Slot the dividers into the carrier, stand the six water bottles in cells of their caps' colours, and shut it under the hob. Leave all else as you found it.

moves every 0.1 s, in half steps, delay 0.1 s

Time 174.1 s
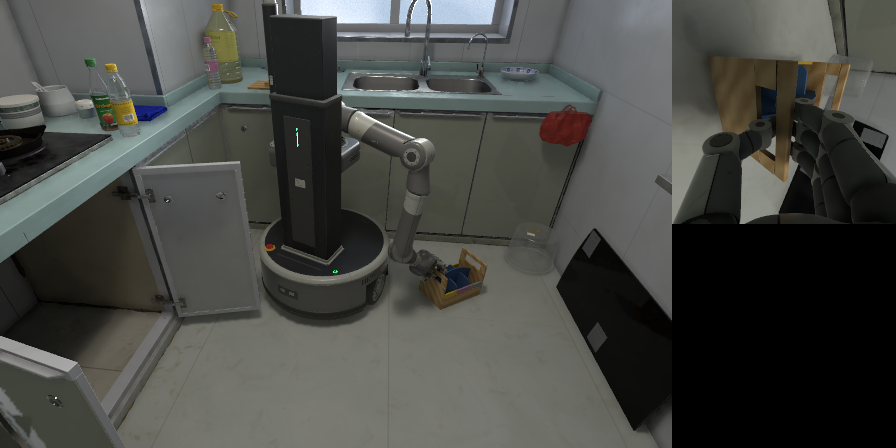C532 R608763579569564534558423528000t500487673i530498674m500505677r470499674e569621567

R500494500t500518491m500487495r500496499
R500480500i500494498
R501464502
R503456500
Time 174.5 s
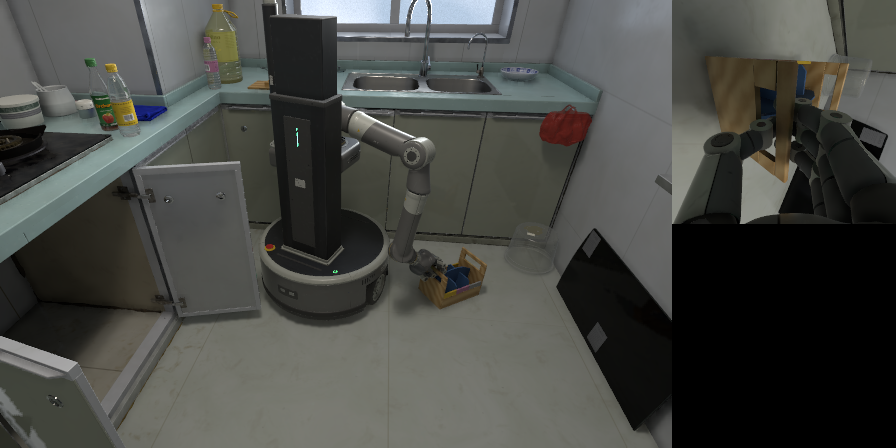C532 R609761579569564534558423528000t500487673i530496674m500505677r470497674e569617567

R503454500t500519491m500486494
R500440500
R500428500
R500422500500500497500r500497499e505430506
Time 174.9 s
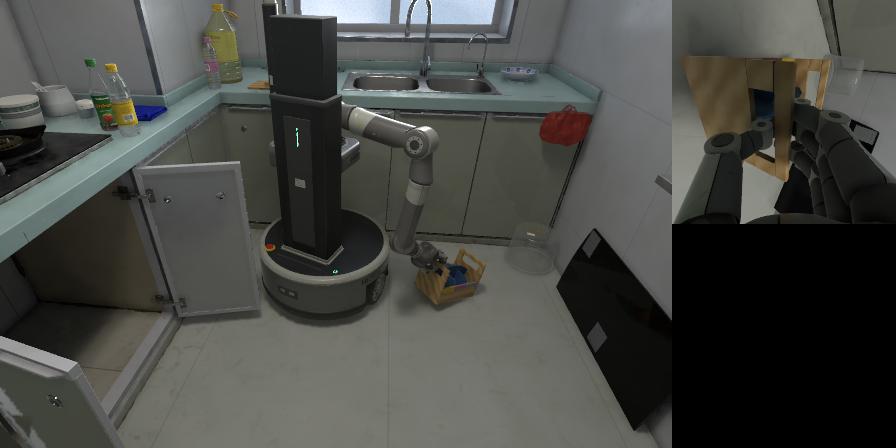C532 R609751580569565533558424528000t500487673i530495674m500505677r470497673e570608567

R502424503e503432510
R510438513498500501500e505440516
R522452531498500504500r500496498e514446534
R538456552498504507500t500520490m500485494e525444557
